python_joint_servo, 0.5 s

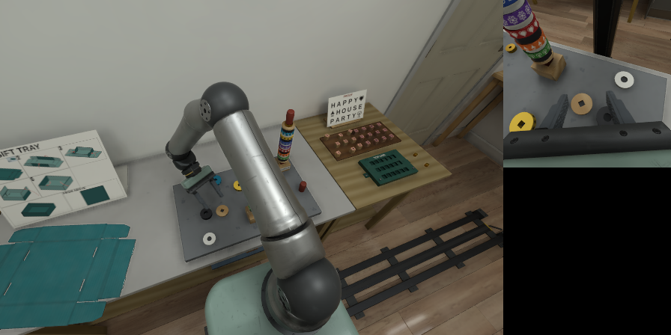R joints -7 57 19 92 -18 80 9, 424 130 113, -63 -32 -71, -45 89 0, 59. Torso joints 584. Base. Head -19 52. Camera 3 125 818, 58 -20 -79, -33 -94 0
arm.servo_j([-0.127, 0.988, 0.339, 1.607, -0.307, 1.395, 0.156])
arm.gripper.move(0.059)
torso.move(0.584)
base.move(0.000, 0.000, 0.000)
head.move(-0.336, 0.909)

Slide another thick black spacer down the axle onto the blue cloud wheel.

arm.servo_j([-0.216, 1.102, 0.342, 1.487, -0.315, 1.395, 0.184])
head.move(-0.339, 0.908)
